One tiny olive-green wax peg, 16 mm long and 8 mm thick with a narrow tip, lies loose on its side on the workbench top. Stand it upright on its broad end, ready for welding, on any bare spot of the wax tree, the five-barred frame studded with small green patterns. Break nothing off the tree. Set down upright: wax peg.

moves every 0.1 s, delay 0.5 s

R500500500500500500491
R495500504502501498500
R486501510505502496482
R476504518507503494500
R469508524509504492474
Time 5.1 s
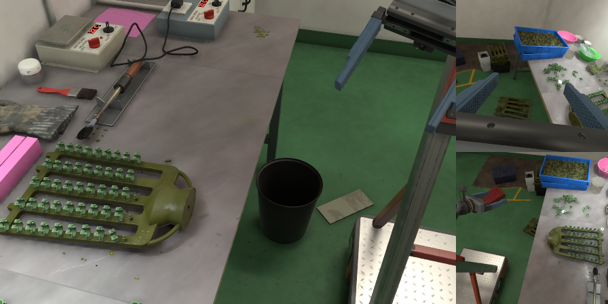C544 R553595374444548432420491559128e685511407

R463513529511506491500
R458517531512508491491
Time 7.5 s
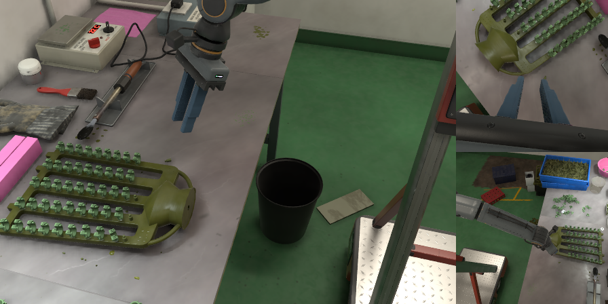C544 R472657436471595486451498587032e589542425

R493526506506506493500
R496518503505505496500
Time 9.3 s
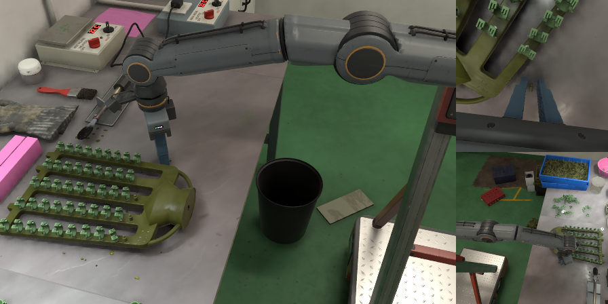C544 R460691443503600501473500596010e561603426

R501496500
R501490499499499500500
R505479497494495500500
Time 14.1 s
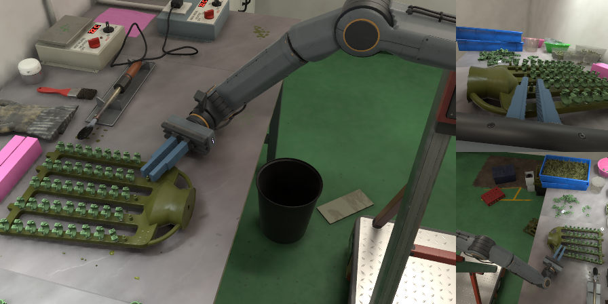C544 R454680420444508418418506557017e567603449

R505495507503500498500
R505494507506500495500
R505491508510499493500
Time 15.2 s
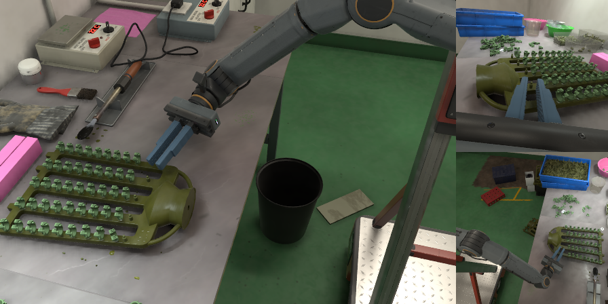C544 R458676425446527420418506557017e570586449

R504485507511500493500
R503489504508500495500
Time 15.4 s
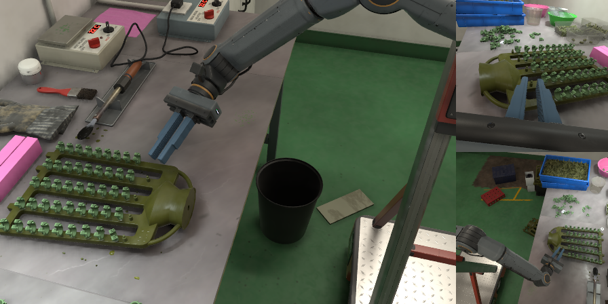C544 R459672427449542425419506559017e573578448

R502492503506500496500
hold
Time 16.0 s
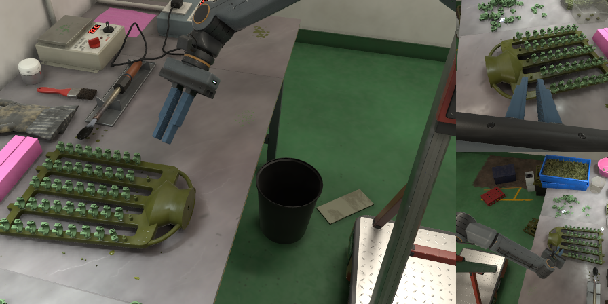C544 R462663432458568439420504560017e578563442

hold
hold
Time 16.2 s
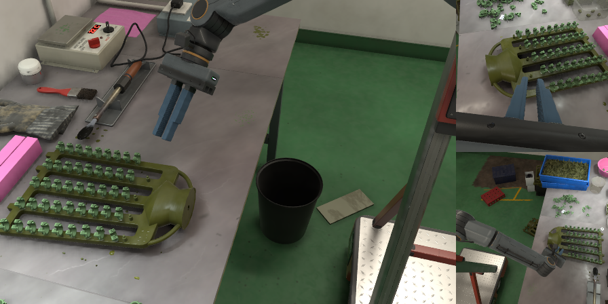C544 R462662432460570441420504560017e578562441

hold
hold
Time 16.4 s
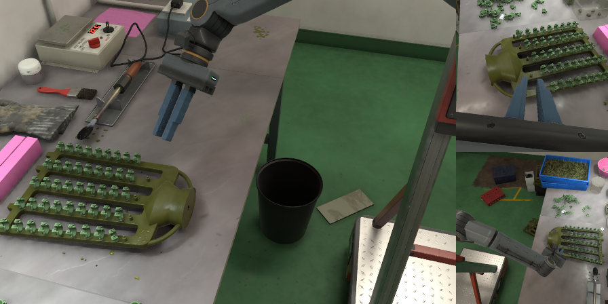C544 R462662432460570441420504560017e578562441

hold
hold
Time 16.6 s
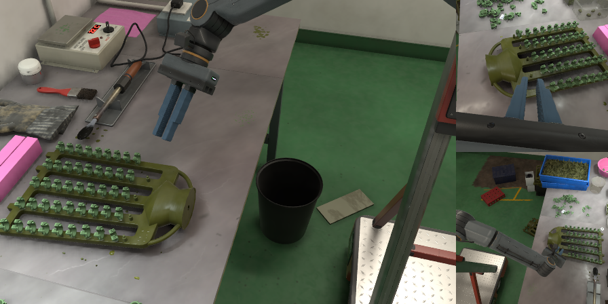C544 R462662432460570441420504560017e578562442

hold
hold
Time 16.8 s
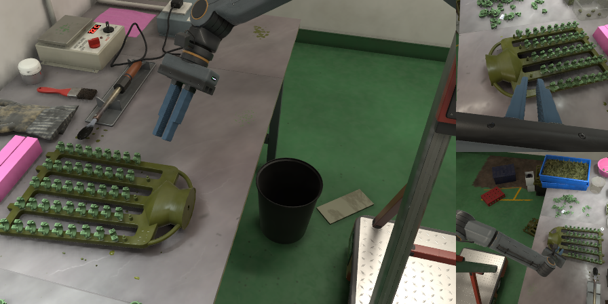C544 R462662432460570441420504560017e578562442

hold
hold
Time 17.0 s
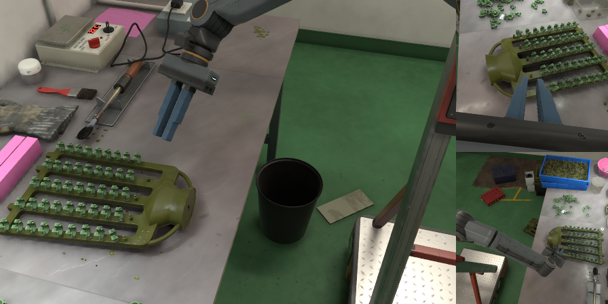C544 R462662432460570441420504560017e578562442

done
